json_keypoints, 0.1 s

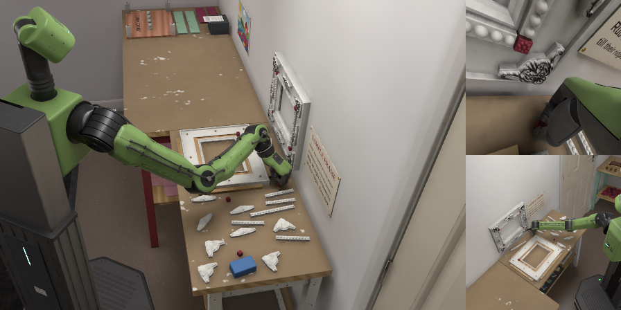R 482 -613 18, 0 0 -100, -11 -99 0, 3, tips 15 33 124, 16 58 126, 7 44 68, -10 41 59. Base. Camera -731 -888 1171, 72 27 -64, 38 -92 3
{"arm": {"points": [481.9, -613.3, 138.0, 483.4, -601.8, 18.1, 480.9, -624.2, 18.0], "thumb": [15.2, 33.4, 124.1], "index": [15.8, 57.8, 125.5], "middle": [6.7, 44.0, 67.6], "ring": [-10.1, 40.8, 59.3]}, "base": [0.0, 0.0, 0.000]}

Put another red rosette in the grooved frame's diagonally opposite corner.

{"arm": {"points": [482.4, -613.0, 140.6, 483.5, -603.0, 20.6, 481.3, -622.9, 20.6], "thumb": [16.1, 42.7, 121.5], "index": [16.9, 49.4, 122.3], "middle": [6.6, 44.0, 65.7], "ring": [-10.1, 41.6, 57.8]}, "base": [-0.1, 0.0, 0.000]}
